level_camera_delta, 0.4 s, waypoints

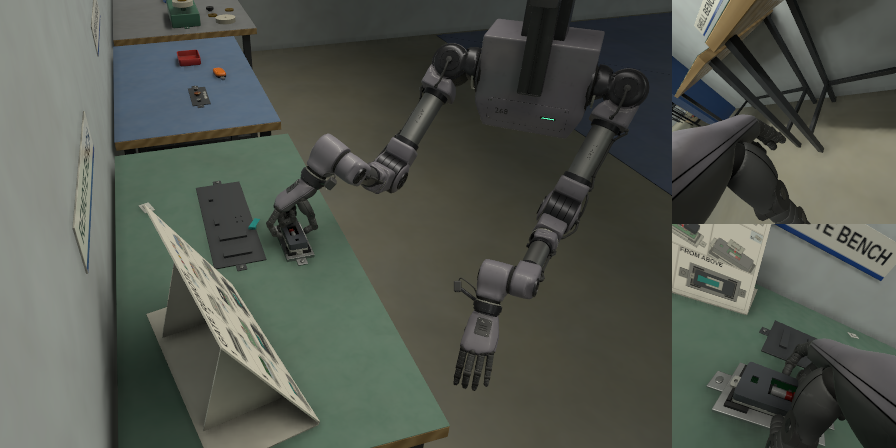R -102 851 1188, 6 98 -18, -99 4 -14, 33, tips 14 14 110, 24 80 112, 5 45 63, -12 42 56, -28 40 51. L 316 1077 977, 0 100 0, 40 0 92, 96, tips 15 12 123, 26 -105 124, 5 -106 125, -16 -106 122, -40 -102 103. Base. Camera 1673, 0 57 82, 100 0 0

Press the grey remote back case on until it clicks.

R500496500500500500501t500499501i500500501m500499511r500498509l500498507 L500500500 B500500500
